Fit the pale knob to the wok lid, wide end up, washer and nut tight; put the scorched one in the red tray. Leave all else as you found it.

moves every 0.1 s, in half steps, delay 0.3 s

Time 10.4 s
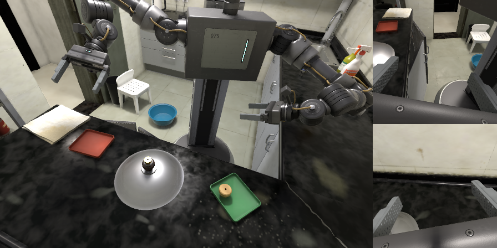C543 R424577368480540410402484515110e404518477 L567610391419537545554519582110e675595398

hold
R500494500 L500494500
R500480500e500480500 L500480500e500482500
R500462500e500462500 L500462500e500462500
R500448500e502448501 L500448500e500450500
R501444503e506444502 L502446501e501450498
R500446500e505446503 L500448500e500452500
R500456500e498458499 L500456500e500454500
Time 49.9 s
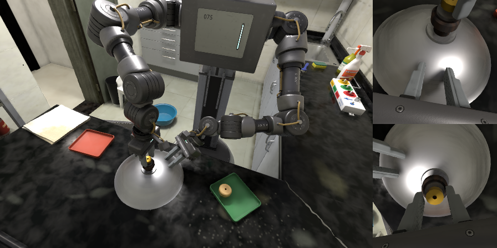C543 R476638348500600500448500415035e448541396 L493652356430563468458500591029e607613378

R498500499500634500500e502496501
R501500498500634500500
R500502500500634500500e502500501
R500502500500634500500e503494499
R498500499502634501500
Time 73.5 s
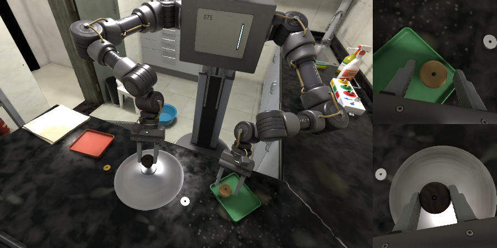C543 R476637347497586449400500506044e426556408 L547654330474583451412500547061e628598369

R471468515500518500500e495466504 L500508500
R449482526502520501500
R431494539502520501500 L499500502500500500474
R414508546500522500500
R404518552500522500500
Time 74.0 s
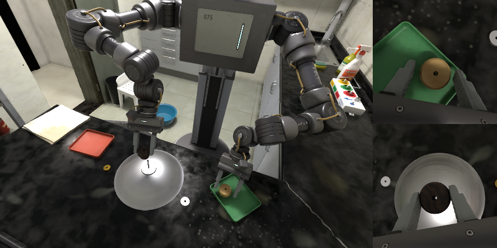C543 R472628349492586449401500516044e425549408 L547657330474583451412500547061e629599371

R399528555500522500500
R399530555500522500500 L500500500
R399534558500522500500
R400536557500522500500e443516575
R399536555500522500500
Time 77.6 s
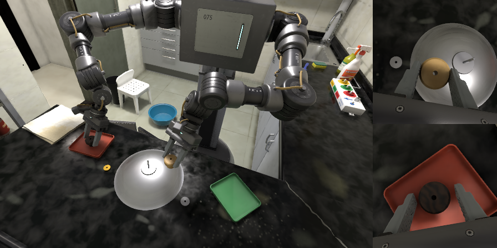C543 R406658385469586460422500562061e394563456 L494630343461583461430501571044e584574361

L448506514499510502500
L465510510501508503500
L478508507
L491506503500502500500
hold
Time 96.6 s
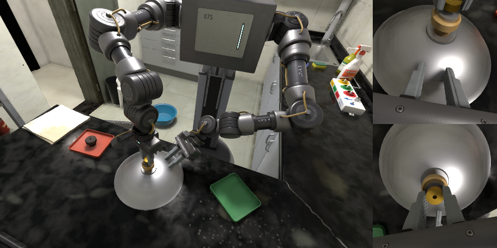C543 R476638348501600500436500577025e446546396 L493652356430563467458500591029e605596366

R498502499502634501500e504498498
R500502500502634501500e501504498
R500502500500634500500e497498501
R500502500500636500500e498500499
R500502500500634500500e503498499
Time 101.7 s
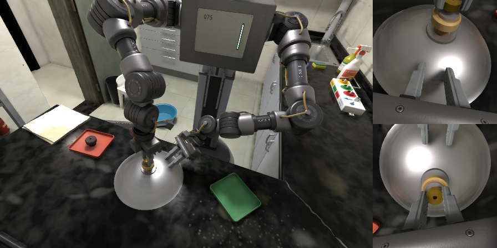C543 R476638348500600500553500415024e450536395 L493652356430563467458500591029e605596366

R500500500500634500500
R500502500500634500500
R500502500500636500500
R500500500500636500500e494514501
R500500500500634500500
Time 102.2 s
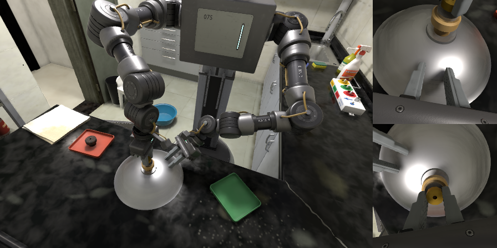C543 R476638348500600500449500414024e447544396 L493652356430563467458500591029e605596366

R500500500500634500500e496500499
R500500500500632500500e500498500
R500500500500634500500e500496500
R502500501500634500500e497502501
R502500501500636500500e500496500
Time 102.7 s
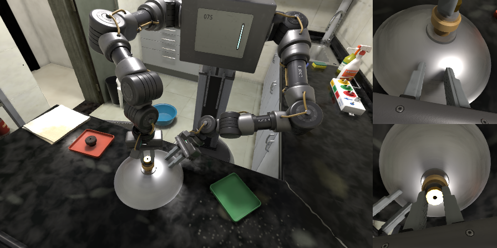C543 R476638348500600500400500510024e446546396 L493652356430563467458500591029e605596366

R502500501500636500500
R502500501500634500500e500498500
R502500501500634500500e500496500
R502500501500632500500e500498500
R503500499500634500500e503500499
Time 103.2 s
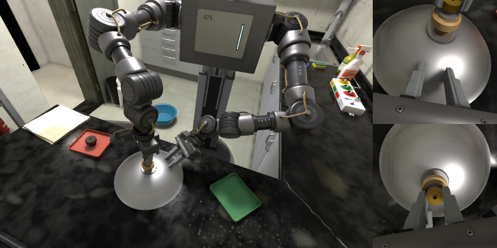C543 R476638348500600500466500594024e445547396 L493652356430563467458500591029e605596366

R501500498500634500500e501496498
R501500498500634500500e501500498
R501500498500632500500e498500499
R501500498500634500500e500504500
R501500498500634500500e498504499
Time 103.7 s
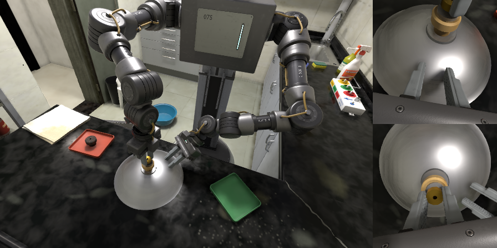C543 R476638349500600500562500579024e446546396 L493652356430563467458500591029e605596366

R501500498500628500500e498506499
R501500498500584500500
R501500498500538500500
hold
hold
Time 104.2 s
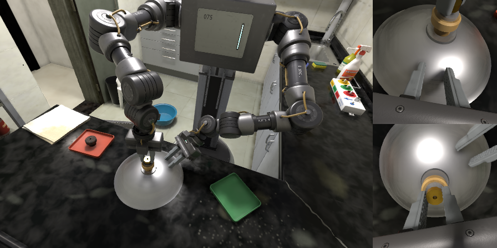C543 R476638349500600500598500481024e446547396 L493652356430563467458500591029e605596366

hold
R500500500500498500511
hold
hold
R498502499500500500500
R498502499500474500500
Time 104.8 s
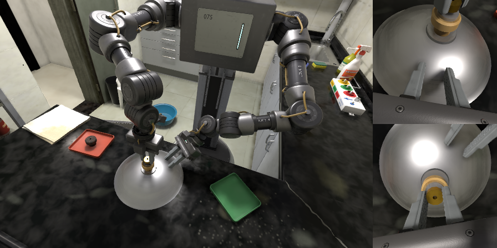C543 R476638349500600500593500464024e446547396 L493652356430563467458500591029e605596366

R498502499500426500500
R501500498500386500500
R500500500500370500500e508466498
R500500500500366500500
R498500499500366500500
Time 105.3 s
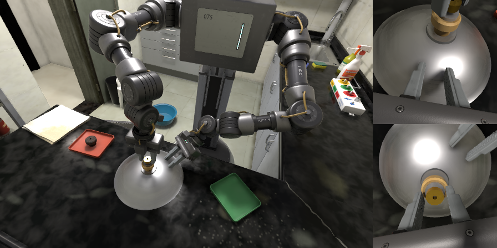C543 R476638348500600500600500494035e446546396 L493652356430563467458500591029e605596366

R498498499500364500500
R500500500500364500500
R500500500500366500500e506488499
R500502500500366500500
R498502499500368500500e500498500
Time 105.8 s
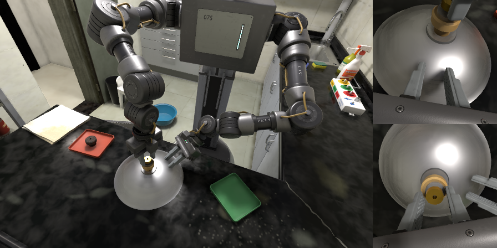C543 R476638348500600500549500587035e449538396 L493652356430563467458500591029e605596366

R498500499500366500500e500500500
R498500499500366500500e500500500
R498500499500366500500e500500500
R500500500500366500500e497504501
R500500500500366500500e497504501
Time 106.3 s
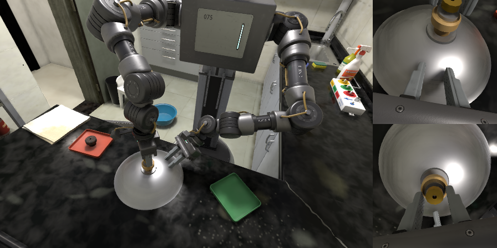C543 R476638349500600500443500582035e449537395 L493652356430563467458500591029e605596366

R501500498500366500500e500500500
R498502499500366500500e503496499
R500500500500364500500e500500500
R500500500500366500500e500500500
R501500498500366500500e500500500
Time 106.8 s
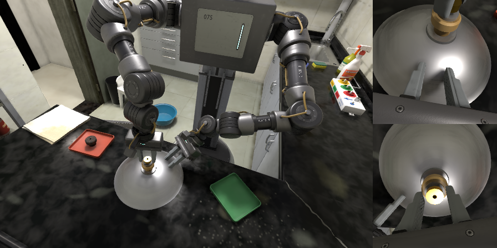C543 R476638349500600500401500484035e450537395 L493652356430563467458500591029e605596366

R498502499500366500500e500500500
R498500499500366500500e497502501
R498500499500366500500
R500500500500366500500
R500502500500366500500
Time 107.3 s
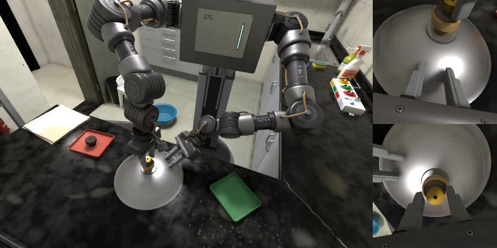C543 R476638348500600500461500408035e450537395 L493652356430563467458500591029e605596366

R500500500500392500480
R498500499500440500500
hold
hold
hold
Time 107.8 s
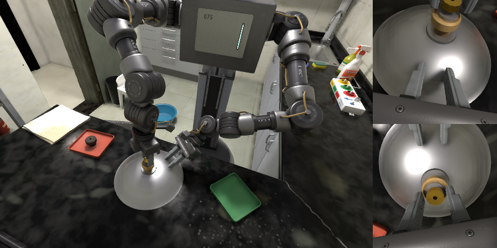C543 R476638348500600499566500425035e452533395 L493652356430563467458500591029e605596366

hold
R500502500500526500500
R500502500500574500500
R500502500501614498500
R500502500501630498500
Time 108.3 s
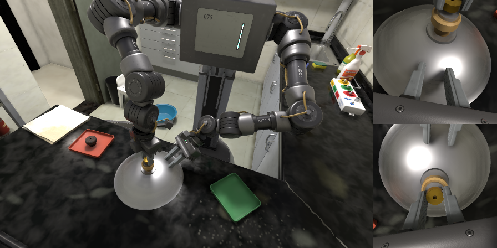C543 R476638348500600499568500427025e453533395 L493652356430563467458500591029e605596366

R500502500500634500500
R500502500500634500500
R500502500501634498500
R500502500501634498500
R500502500500636500500
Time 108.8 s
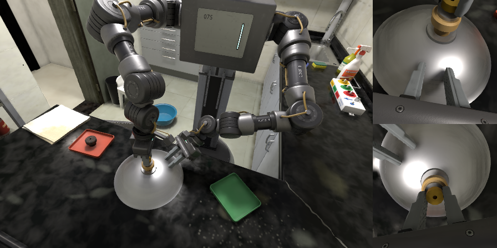C543 R476638348500600500468500405025e448540396 L493652356430563467458500591029e605596366

R500502500500634500500e492522502
R500502500500634500500e493516500
R500502500500632500500e496504499
R500502500500634500500e498498499
R500502500500634500500e498498499
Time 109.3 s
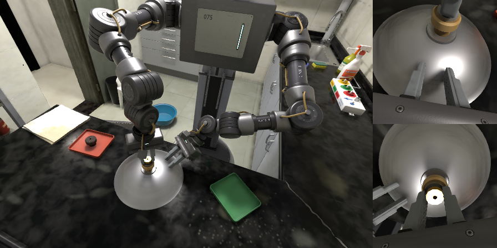C543 R476638348500600500403500477025e446546396 L493652356430563467458500591029e605596366

R500502500500634500500e496502499
R500502500500634500500e500498500
R500502500500634500500e497502501
R500502500500632500500e502498501
R500502500500634500500e497504501
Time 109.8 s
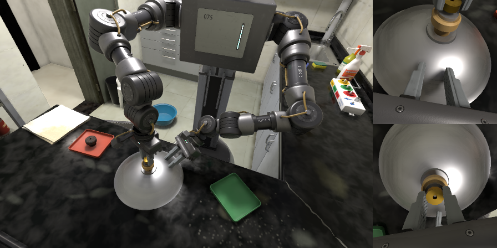C543 R476638348500600500446500584025e446546396 L493652356430563467458500591029e605596366

R500502500500636500500e500498500
R500502500500636500500e500498500
R500502500500636500500e499504502
R500502500500634500500e497502501
R501502498500634500500e498500499
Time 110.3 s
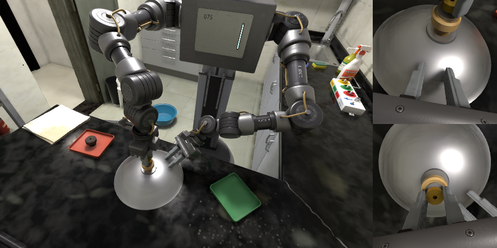C543 R476638348500600500552500585025e446546396 L493652356430563467458500591029e605596367

R500502500500634500500e503500499 Le500500500
R501502498500634500500
R500502500500608500500
R500502500500560500500
R500500500500520500500
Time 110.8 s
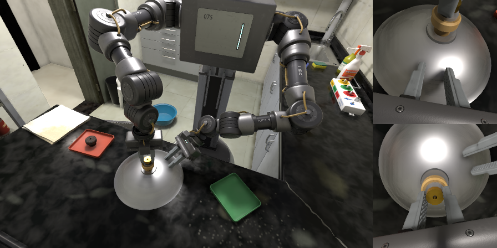C543 R476638349500600500600500491025e445547396 L493652356430563467458500591029e605596366

hold
hold
R500500500500500500510
hold
hold
hold
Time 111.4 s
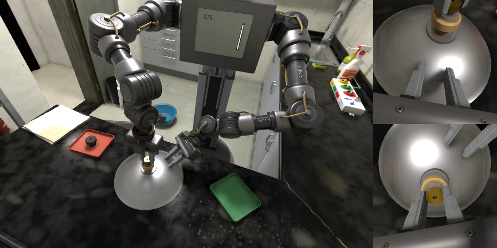C543 R476639349500600500593500464025e445549397 L493652356430563467458500591029e605596366

R499500497500490500500
R499502497500450500500
R498502499500404500500e508476498
R499500502502374501500
R500498500500366500500
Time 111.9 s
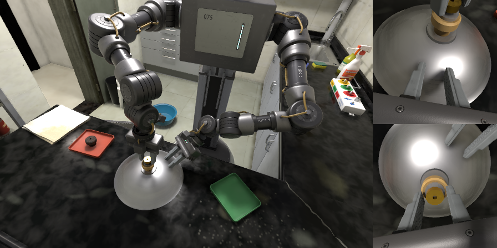C543 R476638348500600500595500469035e445549397 L493652356430563467458500591029e605596366

R501500498500366500500e512470496
R498502499500366500500
R498500499500366500500
R500500500500366500500
R500500500500366500500e507480500
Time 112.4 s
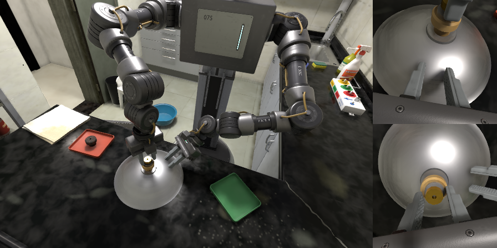C543 R476639348500600500567500574035e448541396 L493652356430563467458500591029e605596366

R500500500500366500500e506492499
R498502499500368500500e500500500
R498500499500366500500e497504501
R498502499500366500500e497504501
R500500500500366500500e500500500
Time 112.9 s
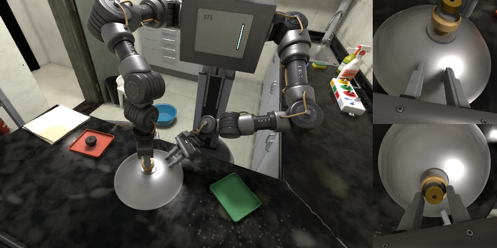C543 R476638349500600500473500596035e449538395 L493652356430563467458500591029e605596366

R500500500500366500500e500500500
R500500500500366500500e500500500
R498502499500366500500e500500500
R498502499500366500500e500498500
R500500500500366500500e500498500
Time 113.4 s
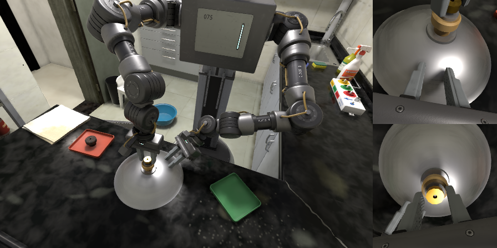C543 R476638349500600500400500507035e449538395 L493652356430563467458500591029e605596366

R500500500500368500500e500498500
R500500500500366500500e500500500
R498500499501366498500e500502500
R499500497501366498500e500500500
R498500499500366500500e503496499
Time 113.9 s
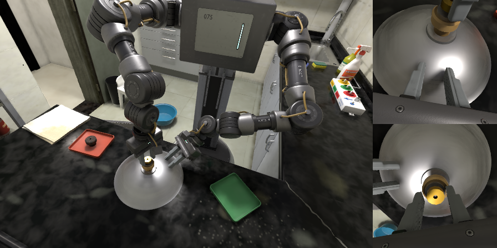C543 R476639349500600500451500413035e450538395 L493652356430563467458500591029e605596366

R500500500500366500500
R500500500500374500480
R501500498500416500500
R500502500500462500500
hold
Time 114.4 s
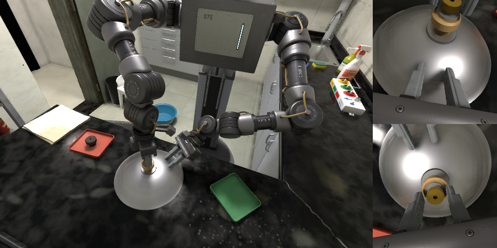C543 R476638348500600500556500417035e451535395 L493652356430563467458500591029e605596366

hold
hold
R498500499500510500500
R500500500500550500500
R500500500500596500500
R500500500500626500500
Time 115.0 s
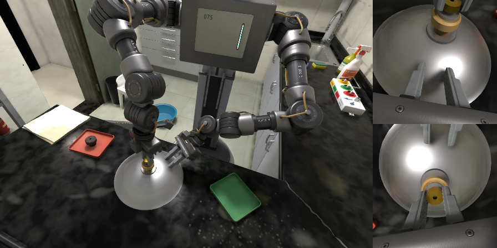C543 R476639349500600500569500427024e452534395 L493652356430563467458500591029e605596366

R500500500500632500500
R500500500500634500500
R500500500500634500500
R500500500498634499500
R500500500498634499500
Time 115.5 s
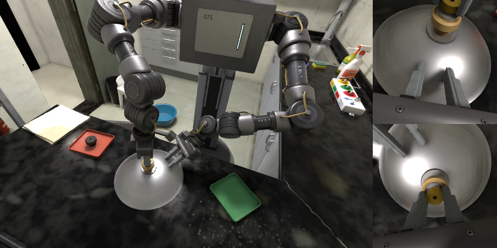C543 R476639348500600500490500400024e448541395 L493652356430563467458500591029e605596366

R500500500500634500500e490518501
R500500500500634500500e497506501
R500500500500634500500e500500500
R500500500500634500500e502500501
R500500500500634500500e500502500
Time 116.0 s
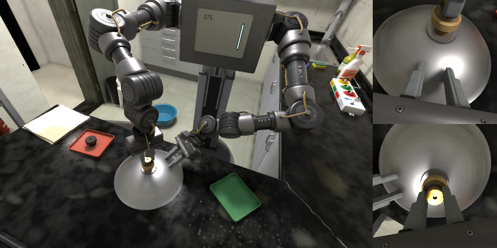C543 R476639348500600500406500466024e446547396 L493652356430563467458500591029e605596366

R502500501500636500500e498500499
R502500501500634500500e498498499
R502500501500634500500e498500499
R502500501500634500500e498500499
R502500501500634500500e498502499
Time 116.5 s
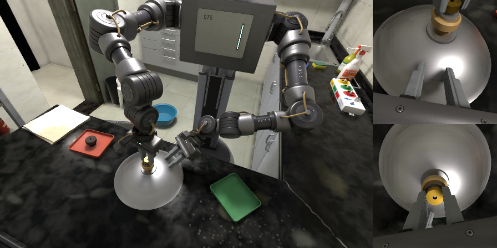C543 R476639348500600500421500561024e446547396 L493652356430563467458500591029e605596366

R502500501500634500500e498500499
R501500498498634499500e499498502
R501500498498634499500e497494501
R501500498500634500500e503498499
R501500498500634500500e501496498
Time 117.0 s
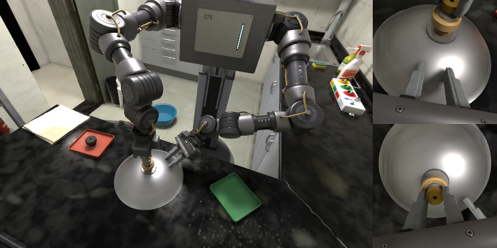C543 R475639349500600500521500598024e446547396 L493652356430563467458500591029e605596366

R501500498500634500500
R501500498500634500500e500502500
R501500498500626500500
R501500498500584500500
R501500498500538500500
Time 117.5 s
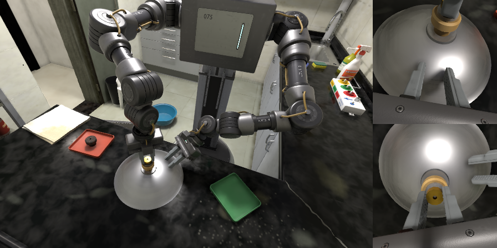C543 R476639349500600500599500513024e446547396 L493652356430563467458500591029e605596367

hold
hold
hold
R500500500500498500511 L498506499
R500500500500490500500 L498508499
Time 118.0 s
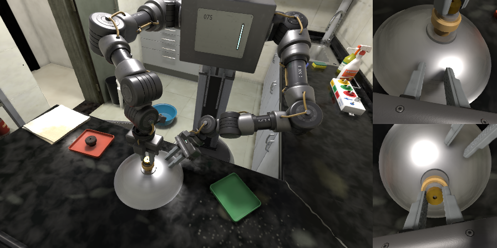C543 R476639349500600500593500464024e446549396 L493652356430563467458500591029e605596366

R501500498500450500500e502480497
R498502499500404500500 L498510499
R498502499500374500500 L498512499
R498502499500366500500
R498500499500364500500e511468498
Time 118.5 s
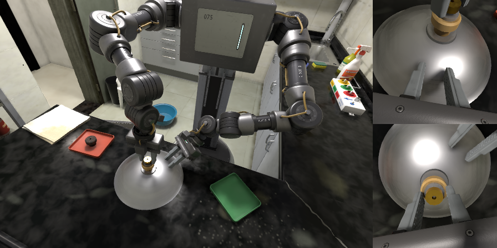C543 R476639349500600500600500494035e446546396 L493652356430563467458500591029e605596367

R498500499500366500500
R498500499500368500500
R498502499500366500500
R497502498500364500500e506492499
R498502499500366500500e500502500
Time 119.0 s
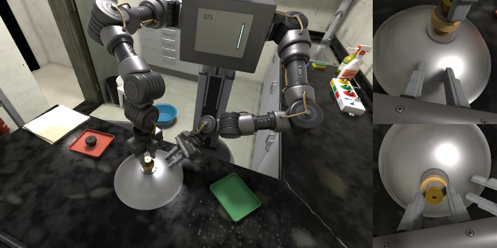C543 R476639349500600500559500581035e448540396 L493652356429563467458500591029e605596367

R499502497500366500500e500500500
R498500499500368500500e500500500
R498500499500366500500e497502501
R498502499500366500500e497504501
R497502498500366500500e500498500
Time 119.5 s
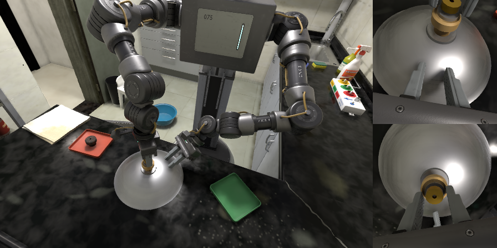C543 R476639349500600500452500588035e449538395 L493652356430563467458500591029e605597367

R498502499500366500500e500500500
R499500497500364500500e500500500
R499502497500364500500e500500500
R498502499500366500500e503496499
R498502499500366500500e500500500
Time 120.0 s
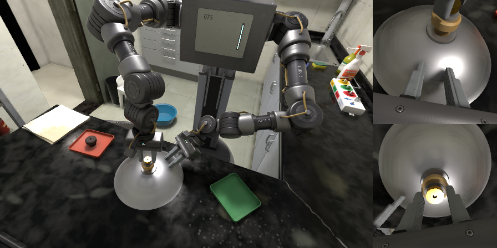C543 R476639349500600500400500496035e449538395 L493652356429563467458500591029e605596367

R498500499500366500500e497504501
R498500499500366500500e500500500
R498502499500366500500e503496499
R498502499500366500500
R499502497500366500500
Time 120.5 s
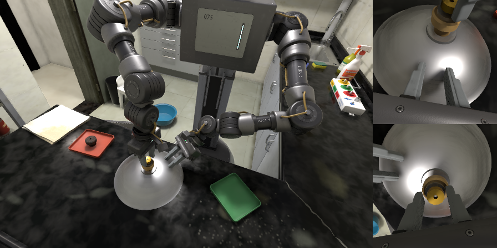C543 R476639349500600500461500408035e449538395 L493652356429563467458500591029e605597367

R499500497502374501480
R500502500502416501500
R498500499500462500500
hold
hold
